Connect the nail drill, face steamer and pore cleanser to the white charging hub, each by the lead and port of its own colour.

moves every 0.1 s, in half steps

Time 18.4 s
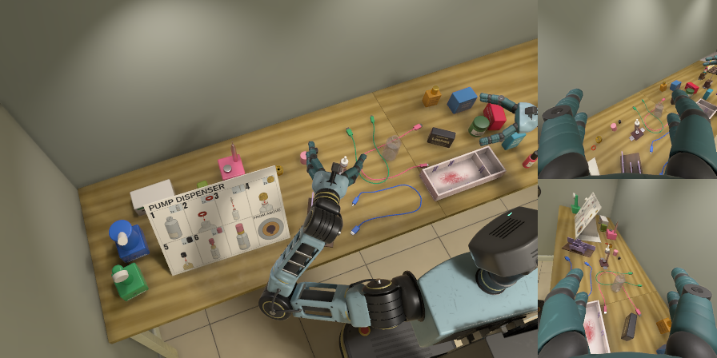C563 R648789446408534520506463593112t519434631i519566631m481566631r481434631e710826383 L535761400522526594597508475112t519566631i519434631m481434631r481566631e498814324

R501498498 L501500498
B502502501
B506509504
B511519508
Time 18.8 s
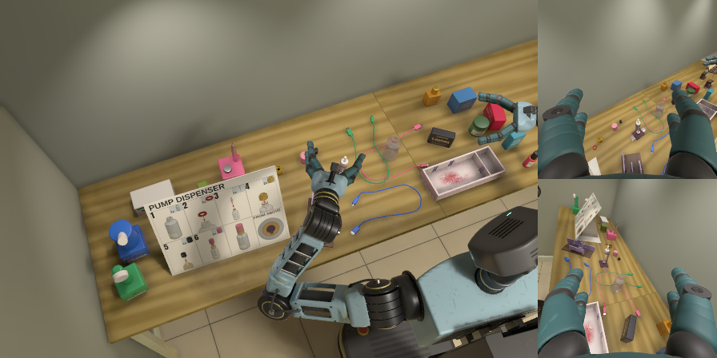C563 R646789447408534519506463593112t519434631i519566631m481566631r481434631e709825385 L533760400521526594597508476112t519566631i519434631m481434631r481566631e497814325

B517528512
B522536515
B527544519
B530550521
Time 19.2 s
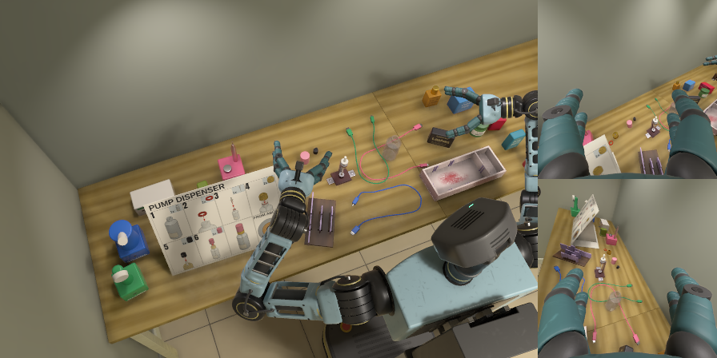C563 R620789454407534515501463593112t519434631i519566631m481566631r481434631e689825393 L510761402517526595598508480112t519566631i519434631m481434631r481566631e480815324

B533554523
L498498495 B535557525
B536560526
B536560526
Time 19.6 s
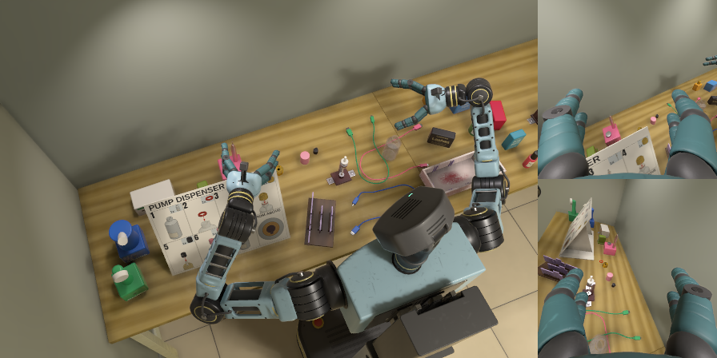C563 R583789462406534508494463593112t519434631i519566631m481566631r481434631e657825406 L476761402510527596599508487112t519566631i519434631m481434631r481566631e453814322

B535558525
B533555524
B530551521
B527545519
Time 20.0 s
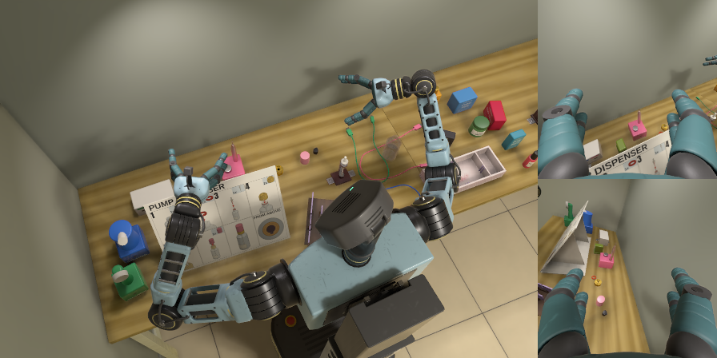C563 R547789466406535502488463592112t519434631i519566631m481566631r481434631e624826416 L444761399504526596600507494112t519566631i519434631m481434631r481566631e426814318

B523537516
B518529513
B513520509
B507511505
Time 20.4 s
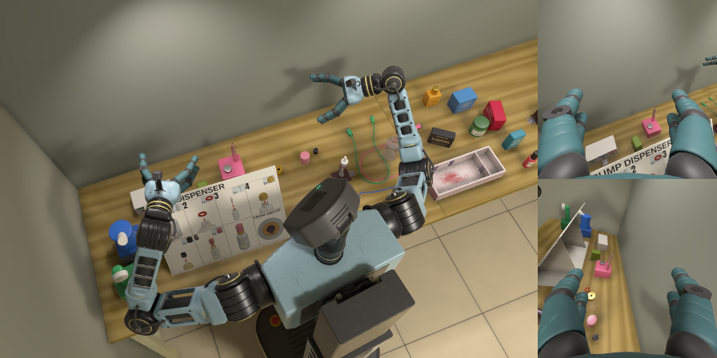C563 R529789468406535499485463592112t519434631i519566631m481566631r481434631e605826421 L428761397501526596600507497112t519566631i519434631m481434631r481566631e411814315

hold
hold
R505500498
hold
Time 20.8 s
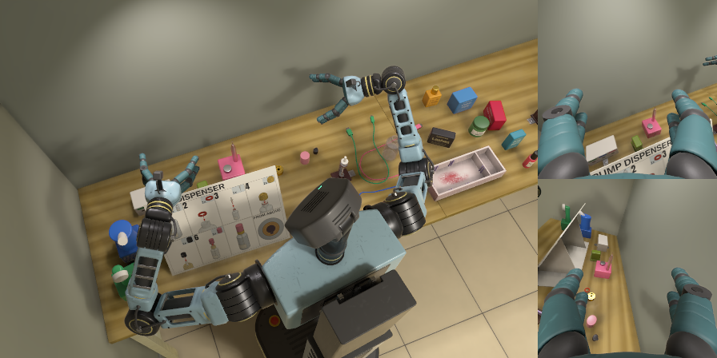C563 R530789467406534498485463592112t519434631i519566631m481566631r481434631e604826421 L429761397500526596600508498112t519566631i519434631m481434631r481566631e410814315

hold
hold
hold
hold
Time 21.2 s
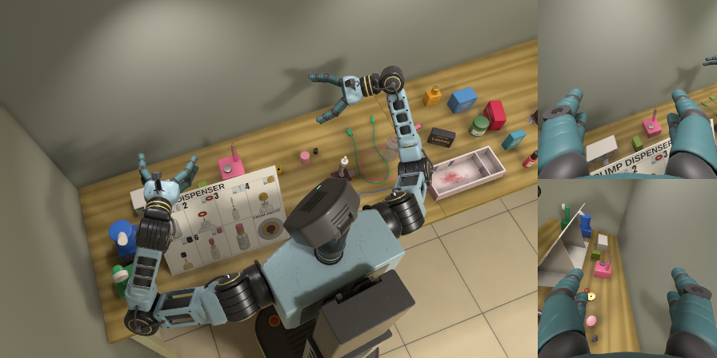C563 R529789468406535498485463592112t519434631i519566631m481566631r481434631e604826421 L429761397500526596600508498112t519566631i519434631m481434631r481566631e410814315

hold
hold
hold
L490502493498500499500t500495500i500505500m500505500r500495500
L473506486496500498500
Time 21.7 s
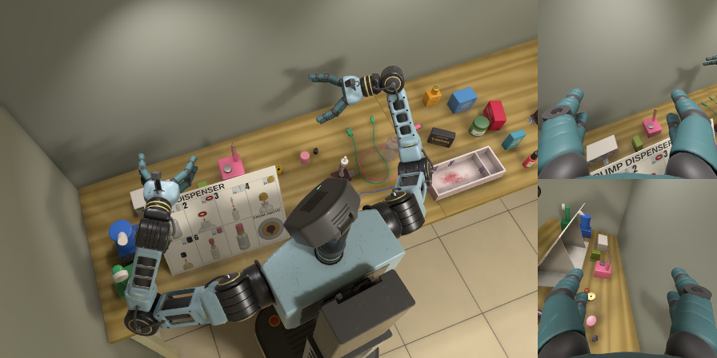C563 R529789468406535498485463592112t519434631i519566631m481566631r481434631e604826421 L428761397500527596600508498111t519564631i519436631m481436631r481564631e410814315

L444514474493500495500t500495500i500505500m500505500r500495500
L416524462489500491500t500495500i500505500m500505500r500495500
L390532451485500489500t500495500i500505500m500505500r500495500
L376542445481498488500t500499500i500501500m500501500r500499500
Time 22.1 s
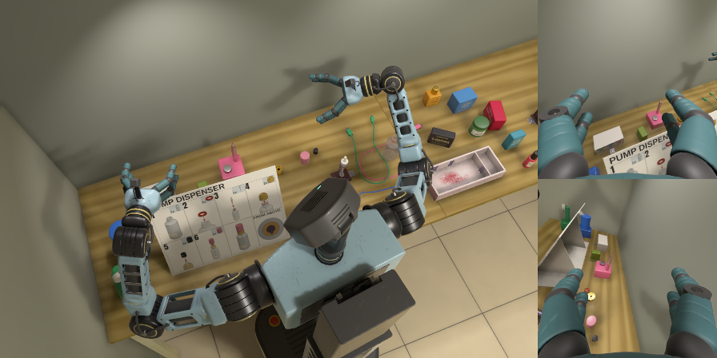C563 R529789468406534498485463592112t519434631i519566631m481566631r481434631e604826421 L418764393502531595600504497100t519558631i519441631m481441631r481559631e412818314

L373556440477494488500t500491501i500514502m500514502r500485502
L380570439472490488500t500497500i500503500m500503500r500497500
L394590438468484489500t500490501i500515502m500515502r500485502
L410606440465478492500t500501499i500497499m500497499r500503499e520518448
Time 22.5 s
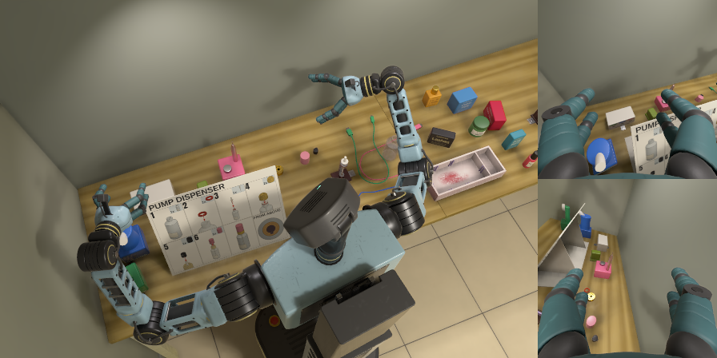C563 R529789468406535498485463592112t519434631i519566631m481566631r481434631e604826421 L396776382500545589600496502083t519550632i519451633m481451633r481549633e415821310

L430622444462472493500e529520432
L448632448458466495500t500504499e536522426
L466640453456464497500e543530434
L477642456456462497500
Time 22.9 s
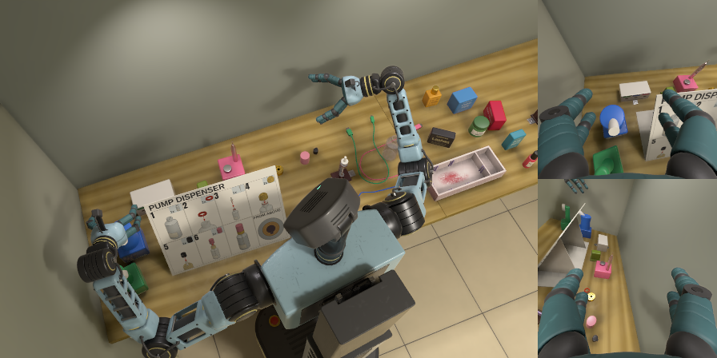C563 R529789467406535498485463592112t519434631i519566631m481566631r481434631e604826421 L388798374488563577598495520091t519554631i519446632m481446632r481554632e420826300

L484634461460464498500t500501500
L489620465464468498500
L493592471472476499500
L496564479479482498500
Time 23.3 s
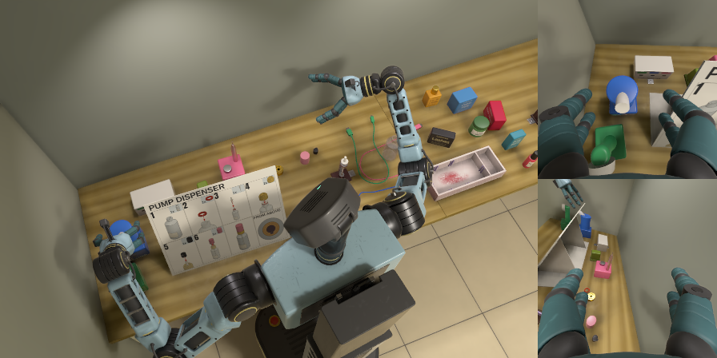C563 R529789468406535498485463592112t519434631i519566631m481566631r481434631e604825421 L385816369477576561593499536092t519554631i519446632m481446632r481554632e427831293

L498536488
L500516494
hold
hold
hold
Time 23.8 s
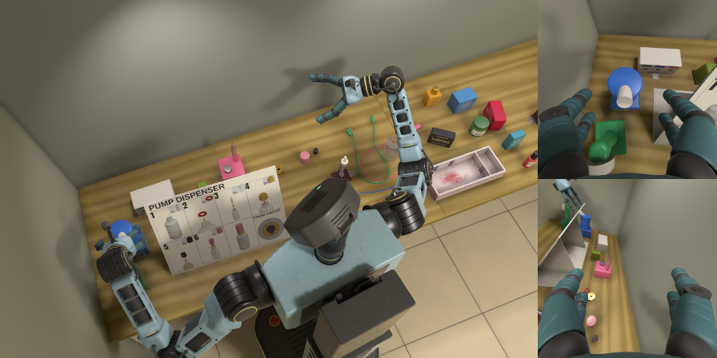C563 R529789468406535498485463592112t519434631i519566631m481566631r481434631e604825421 L385820368476578557592500539092t519554631i519446632m481446632r481554632e429831292

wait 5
L498506504t500497500i500503500m500503500r500498500
L495516511t500491501i500512501m500512501r500488501
L490536524t500496501i500504501m500504501r500496501
L483552534t500490501i500515501m500515501r500485501
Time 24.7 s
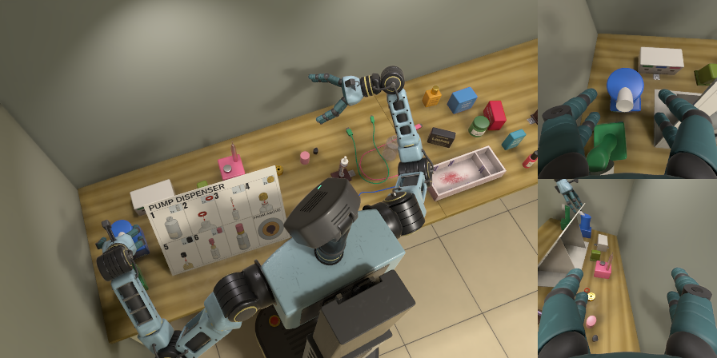C563 R529789468406535498485463592112t519434631i519566631m481566631r481434631e604825421 L384823370476578557592499539080t519549632i519452632m481452632r481547632e429831292

L479564543t500504499i500495499m500495499r500505499
L478570547e506512511
L479564543e505512513
L484554537e503512514
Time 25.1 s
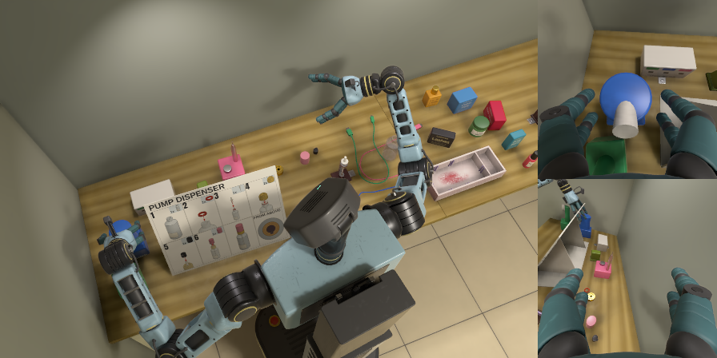C563 R529789468406535498485463592112t519434631i519566631m481566631r481434631e604825421 L380833377476579557592499539087t519552631i519449632m481449632r481551632e429833293

L488542528t500501500
L491530520
L495518511
L498508506
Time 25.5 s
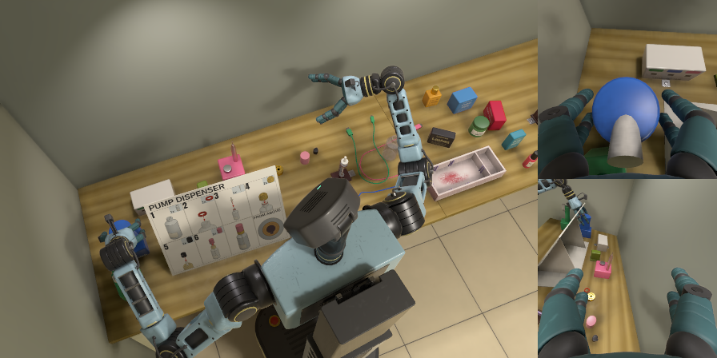C563 R529789468406535498485463592112t519434631i519566631m481566631r481434631e604826421 L379838381476578557592499539088t519552631i519448631m481448631r481552631e429834294

hold
Lt500495500i500504500m500504500r500496500
hold
Lt500495500i500504500m500504500r500496500
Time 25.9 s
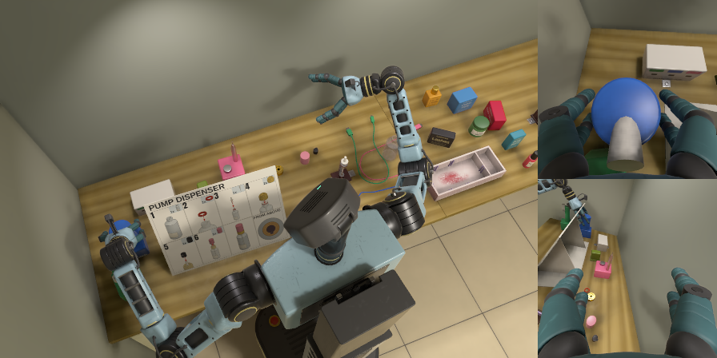C563 R529789468406535498485463592112t519434631i519566631m481566631r481434631e604826421 L379839381476578557592500539082t519548631i519450631m481450631r481549631e429834295

Lt500495500i500504500m500504500r500496500
Lt500494500i500504500m500504500r500496500
Li500504500m500504500r500496500
Lt500495500i500505500m500505500r500496500
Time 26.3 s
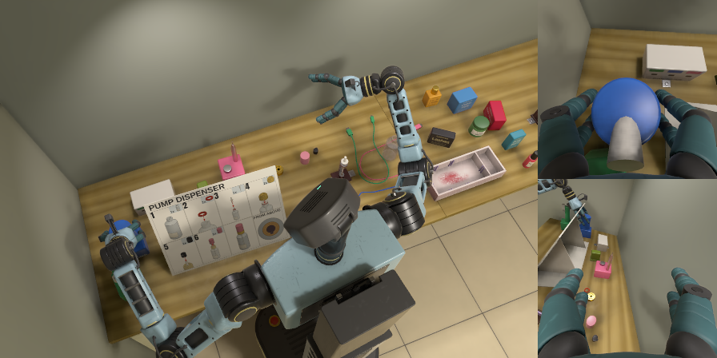C563 R529789468406535498485463592112t519434631i519566631m481566631r481434631e604826421 L379839381476578557592500539073t519543631i519454631m481454631r481546631e429834295

Lt500495500i500505500m500505500r500496500
Lt500495500i500505500m500505500r500496500
Lt500495500i500505500m500505500r500496500
Lt500495500i500505500m500505500r500495500
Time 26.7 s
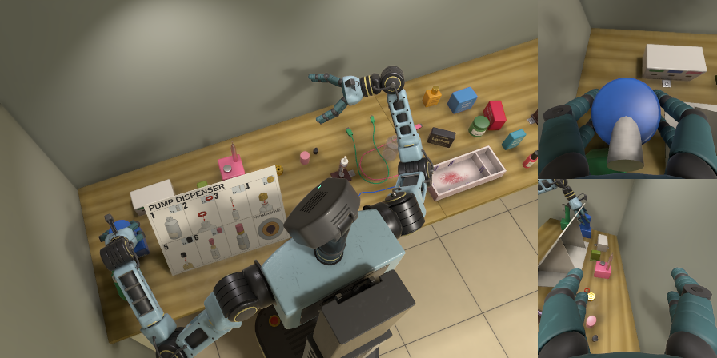C563 R529789468406535498485463592112t519434631i519566631m481566631r481434631e604826421 L379839381476578557592500539061t519537631i519460631m481460631r481541631e429834295

Lt500495500i500505500m500505500
Lt500495500i500505500m500505500r500495500
Lt500495500i500505500m500505500r500495500
Lt500501500i500500499m500499500r500495500
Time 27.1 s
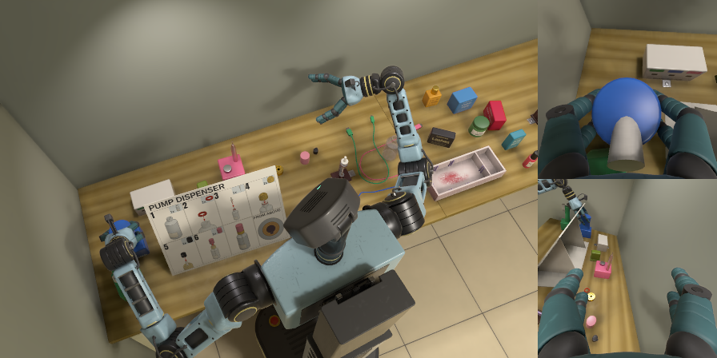C563 R529789468406535498485463592112t519434631i519566631m481566631r481434631e604826421 L378839381476578557592500539052t519532631i519464631m481463631r481536631e429834295

Lt500502500i500499500m500499500r500495500
Lt500499500i500501500m500501500r500499500
Lt500491499i500512499m500512499r500489499
Lt500484497i500523496m500523496r500479496
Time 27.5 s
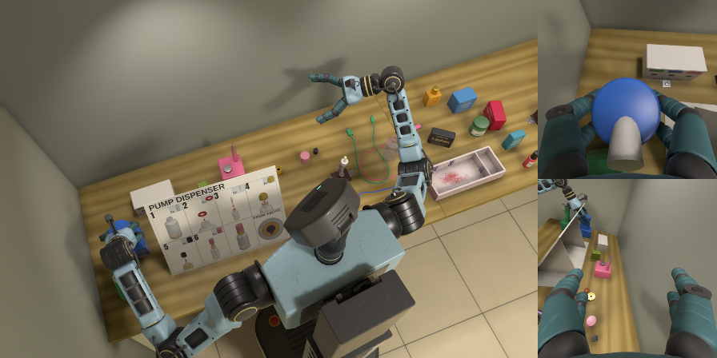C563 R529789468406535498485463592112t519434631i519566631m481566631r481434631e604826421 L379839381476578557592499539050t519531631i519464631m481463631r481534631e429834295

Lt500482495i500530493m500530493r500472492
Li500528493
L503498497i500527493
hold
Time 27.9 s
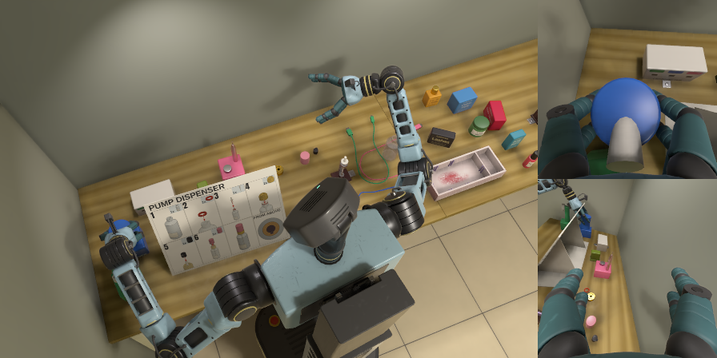C563 R529789468406535498485463592112t519434631i519566631m481566631r481434631e604826421 L378839381476579557592499539048t519530631i519466631m481464631r481533631e429833295

hold
L503490497
L499484502
L482484516
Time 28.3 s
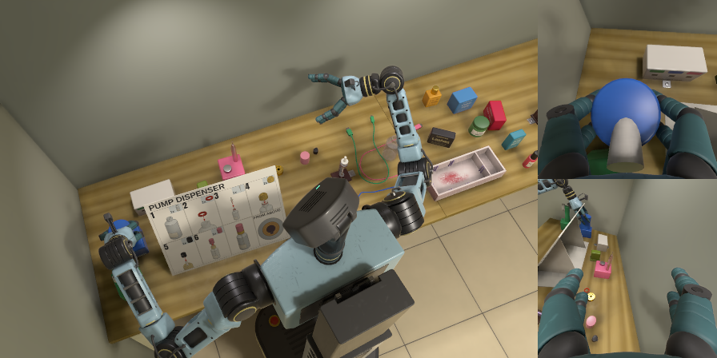C563 R529789468406535498485463592112t519434631i519566631m481566631r481434631e604826421 L378838382476579557592499539048t519531630i519466631m481464631r481533631e429833295

L464484533501502503500
L445482548
L432484563503504503500e449464554
L432484569e450462566
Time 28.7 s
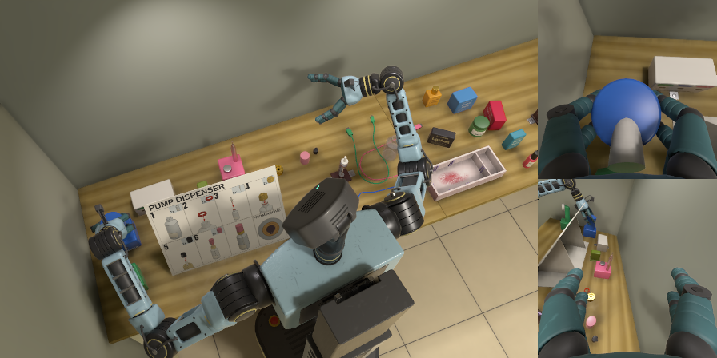C563 R528789468406535499485463592112t519434631i519566631m481566631r481434631e604826421 L369838389477579557592499538048t519531630i519467630m481464631r481533631e422829300

L436482575e455464575
L440484581503502503500e461466581
L445484583503502503500e467468588
L452486588e476470594
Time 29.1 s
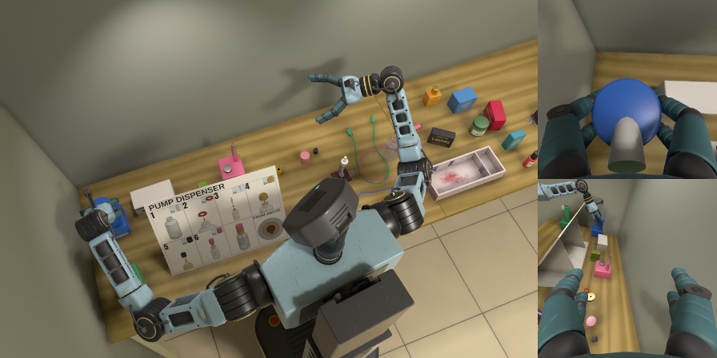C563 R529789468406535499485463592112t519434631i519566631m481566631r481434631e604826421 L360838402478580556593499537048t519531630i519467630m481464631r481533631e416823313

L455486592505502504500e484470600
L460486594e491468605
L462488595
L464486596503502503500
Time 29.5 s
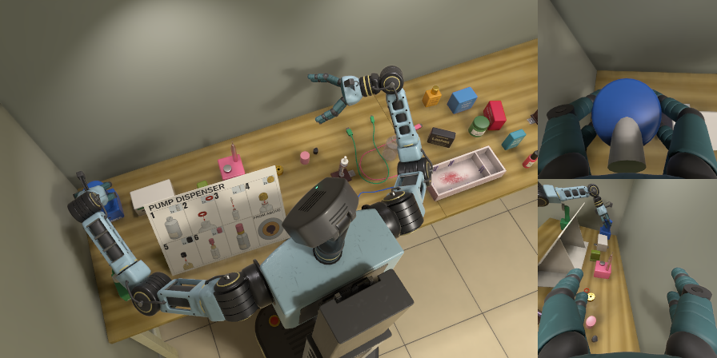C563 R529789468406535499485463592112t519434631i519566631m481566631r481434631e604826421 L352838416478580557593499537048t519531630i519467630m481465631r481534631e413819329

L468478591503504503500
L469480583
L480482563
L490488539
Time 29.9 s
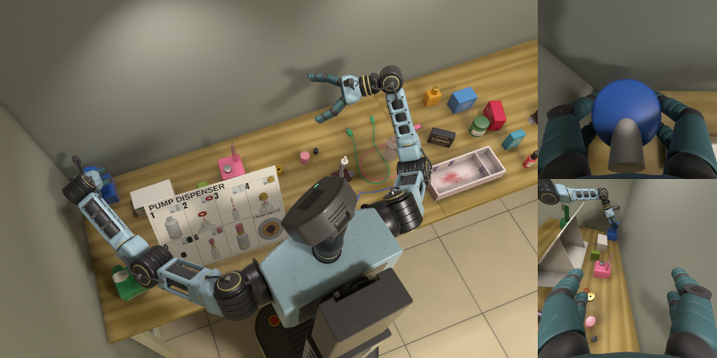C563 R528789468406535498485463592112t519434631i519566631m481566631r481434631e604826421 L347838429479579557594499535048t519531630i519467630m481464631r481533631e414809344

L501490518
hold
L507492499
hold
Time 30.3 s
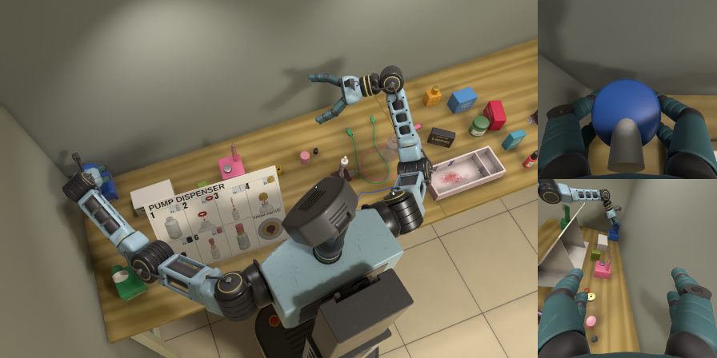C563 R529789468406535498485463592112t519434631i519566631m481566631r481434631e604826421 L346838431479579558594500535048t519531630i519467630m481464631r481533631e414807347

hold
L507500499t500486497i500520496m500521496r500480496
Lt500495499i500507499m500507499r500493499
L507500499t500501500i500499500m500499500r500501500
Lt500504500i500498500m500497500r500503500
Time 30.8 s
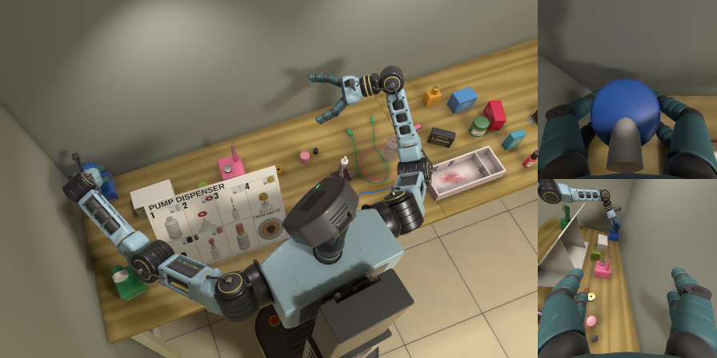C563 R529789468406535498485463592112t519434631i519566631m481566631r481434631e604826421 L346839431478578558594500535050t519531630i519465631m481463631r481533631e414807348

Lt500505500i500497500m500496500r500505500
Lt500519500i500485500m500484500r500518500
Lt500521500i500479499m500479499r500519500
Lt500516500i500478499m500486500
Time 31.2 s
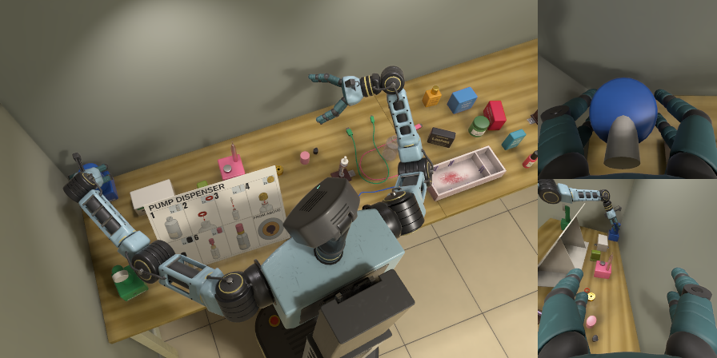C563 R529789467406535498485463592112t519434631i519566631m481566631r481434631e604826421 L347838431478578559594500535079t519547631i519452631m481450631r481546631e414807347

Li500492500m500495500
Li500501500m500501500r500503500
L502498496
L504488491
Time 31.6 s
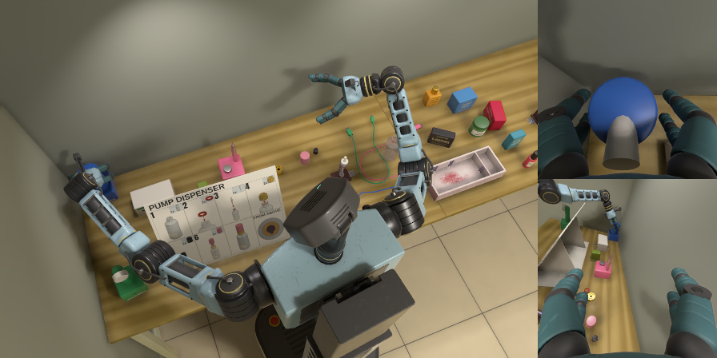C563 R529789468406535498485463592112t519434631i519566631m481566631r481434631e604826421 L347839431478578558594500535093t519554631i519444631m481445631r481554631e414807347

L507478483
L512458472
L515442461
L520428452e488510462
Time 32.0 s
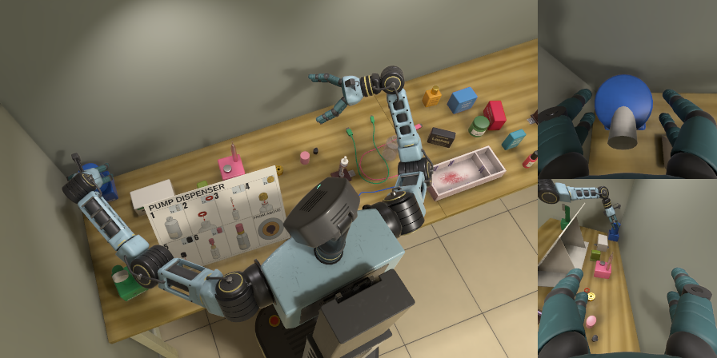C563 R529789468406535498485463592112t519434631i519566631m481566631r481434631e604826421 L348834428478578558594500535092t519554631i519446631m481445631r481554631e413809344

L522422448
L525416452501498503500
L528410460502494505500
L534396471502488510500
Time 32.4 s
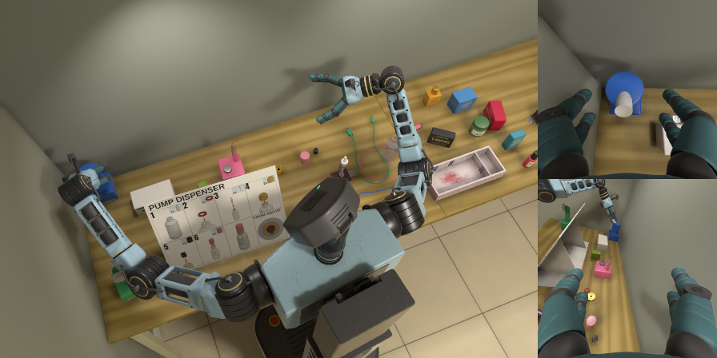C563 R529789468406535498485463592112t519434631i519566631m481566631r481434631e604826421 L351821421476577559593501536092t519554631i519446631m481445631r481554631e411810337

L541382485505482515500e493490491
L545372495507476520500e496486505
L547368502510472524500e498482514
L541376506511472524500e500478522
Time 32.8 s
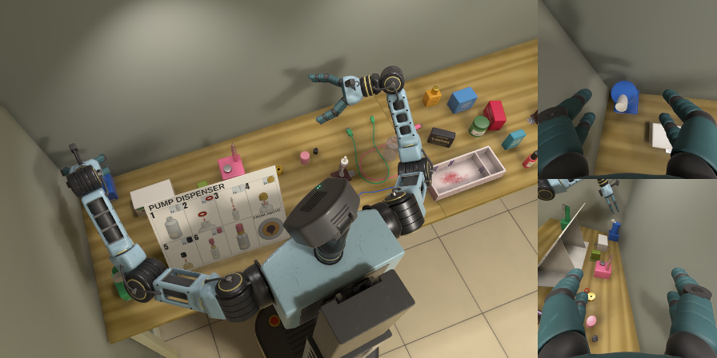C563 R529789468406535498485463592112t519434631i519566631m481566631r481434631e604826421 L357802420462573557588509547092t519554631i519446631m481445631r481554631e410808336

L532392507511474524500e496472516
L524418506509480519500e494472508
L516442504507486514500e493474501
L508466501
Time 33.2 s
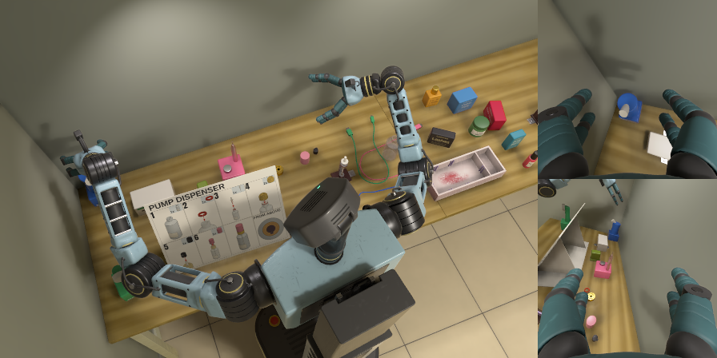C563 R529789468406535498485463592112t519434631i519566631m481566631r481434631e604826421 L361788421448565555580516558092t519554631i519446631m481445631r481554631e409804337

hold
L503494499501500503500
hold
hold
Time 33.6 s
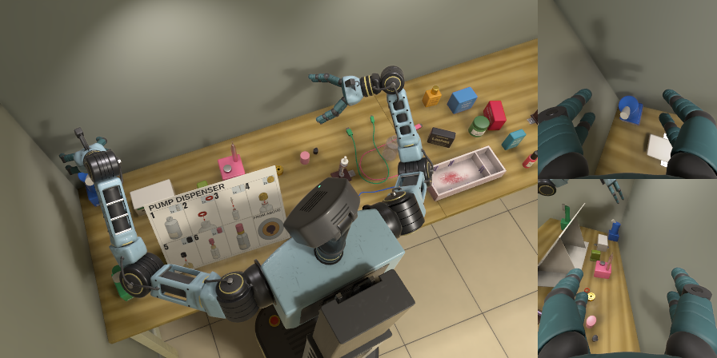C563 R529789468406535498485463592112t519434631i519566631m481566631r481434631e604826421 L361786421446563555579517559092t519554631i519446631m481445631r481554631e409802337

hold
Lt500501500i500499500r500501500
Lt500504501i500496501m500497501r500504501
Lt500508501i500492501m500493501r500508501
Lt500510500i500490500m500490500r500510500
Lt500508500i500492500m500491500
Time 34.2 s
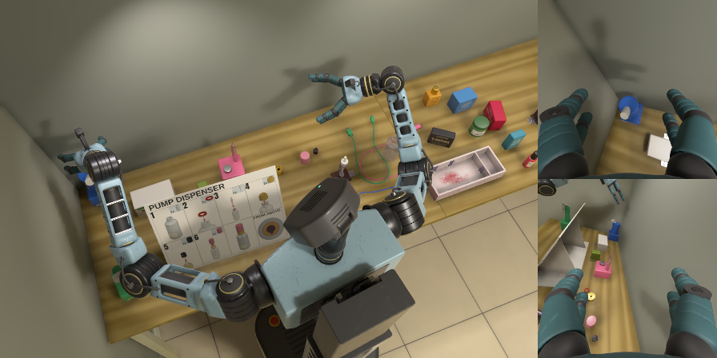C563 R529789468406535498485463592112t519434631i519566631m481566631r481434631e604826421 L361786421446563555579517559106t519561631i519439631m481439632r481561632e409803337

Lm500494499r500505499
hold
Lr500501500
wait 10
B500498500
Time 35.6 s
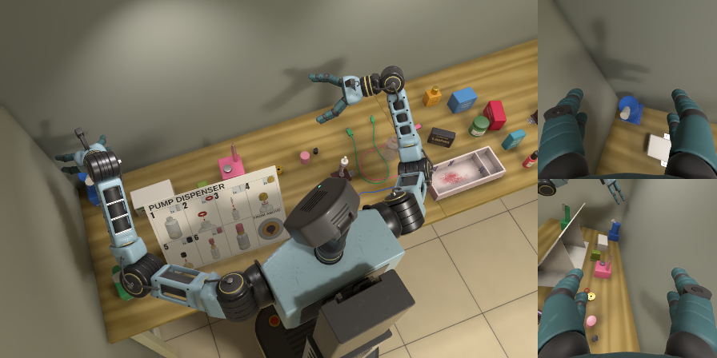C563 R529789468406535498485463592112t519434631i519566631m481566631r481434631e604826421 L361786421446563555579517559112t519566631i519434631m481434631r481566631e409803337

B499492501
B498483501
B497474502
B496465502
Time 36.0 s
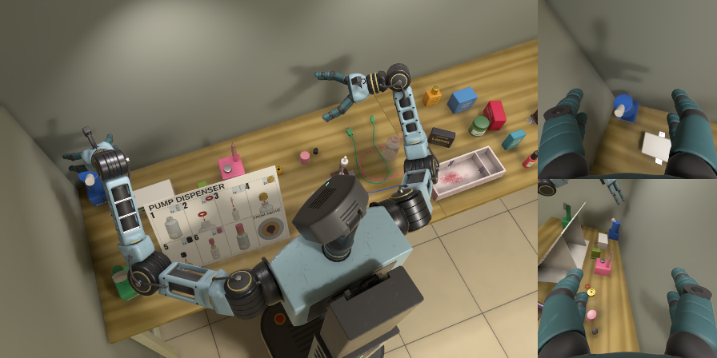C563 R535789470406535498485463592112t519434631i519566631m481566631r481434631e610826423 L368786423445563555579517559112t519566631i519434631m481434631r481566631e415803339

B496457503
B495450504
L503498499 B494444505
B493439505
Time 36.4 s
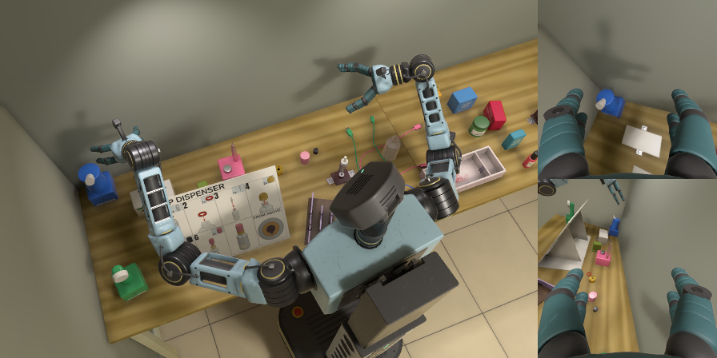C563 R554789478406535497483463592112t519434631i519566631m481566631r481434631e627826431 L387786429445563554578517560112t519566631i519434631m481434631r481566631e434803345

B493435505
B493431505
B493429505
B493428505
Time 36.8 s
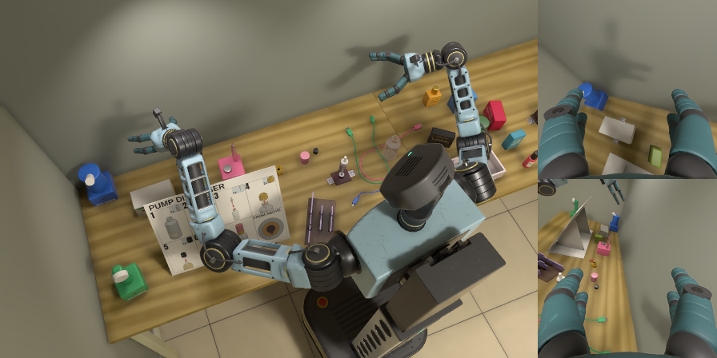C563 R580789489406535496482463591112t519434631i519566631m481566631r481434631e653826443 L414786437444563553577517561112t519566631i519434631m481434631r481566631e460803353

B493429505
B493430505
B493433505
B493437505
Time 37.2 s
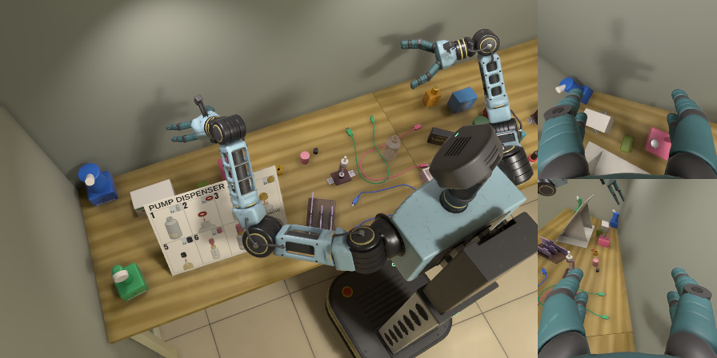C563 R605789500406534494481463591112t519434631i519566631m481566631r481434631e679826456 L439785446443563553576517562112t519566631i519434631m481434631r481566631e487803363

B494442505
B494447504
B495454503
B496461503
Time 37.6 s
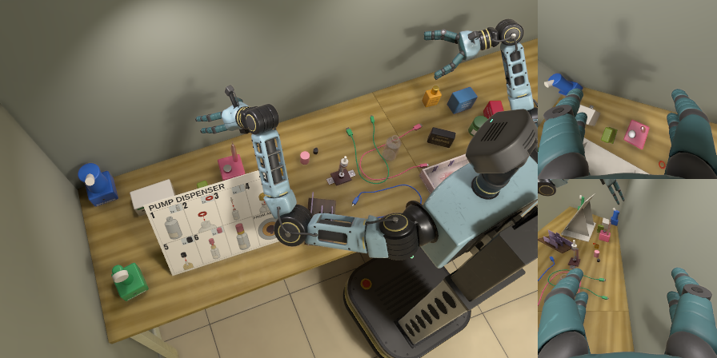C563 R623789509406534493480463591112t519434631i519566631m481566631r481434631e698826465 L459785453442563552576517563112t519566631i519434631m481434631r481566631e508803370

B497470503
B498479502
B499488501
hold
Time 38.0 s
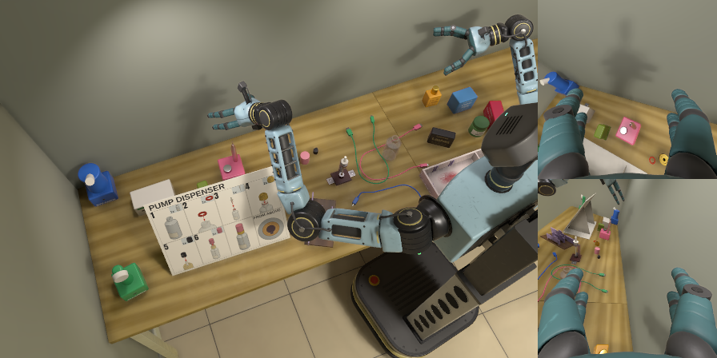C563 R630789512406534493479463591112t519434631i519566631m481566631r481434631e707826470 L465785455442563552575517564112t519566631i519434631m481434631r481566631e517803374

hold
hold
hold
hold
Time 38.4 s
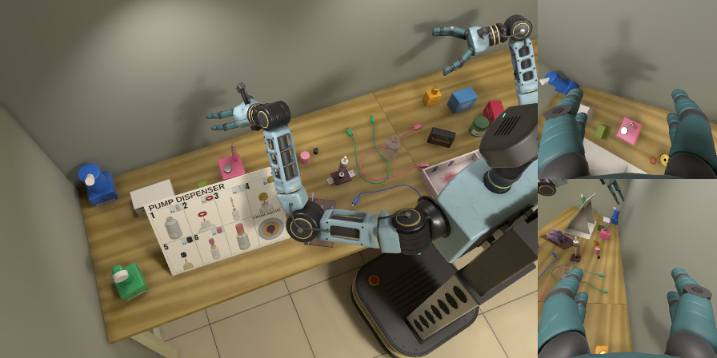C563 R629789511406535493479463591112t519434631i519566631m481566631r481434631e707826470 L464786454442563552575517564112t519566631i519434631m481434631r481566631e517803374

hold
R499494497
R489482489497498503500e501490507
R478462480493496506500e503480514
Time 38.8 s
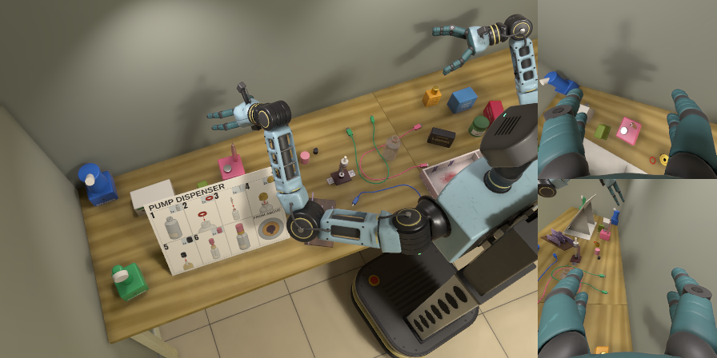C563 R628788511406534492479464591112t519434631i519566631m481566631r481434631e707825470 L465786455442563552575517564112t519566631i519434631m481434631r481566631e517803374

R462440467487494510500e507466520
R449422450479492513500e510452528
R436414432470488515500e514442530
R427418415457484514500e516436529
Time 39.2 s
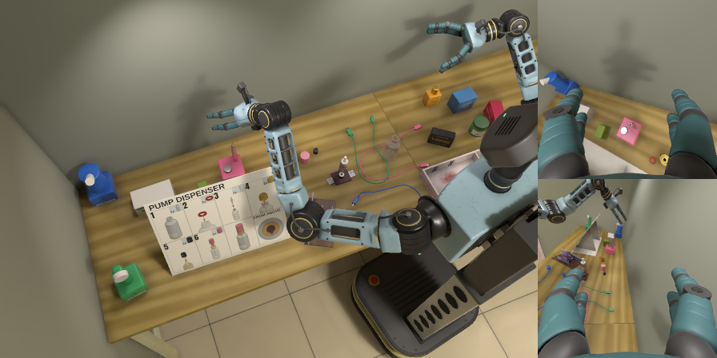C563 R621778505405528486477471593112t519434631i519566631m481566631r481434631e708819474 L465786455442563552575517564112t519566631i519434631m481434631r481566631e517803374

R421430399441480510500e518434525
R420448390422478504500e517434520
R421466389404480496500e519434517
R427484400388484487500e523434512
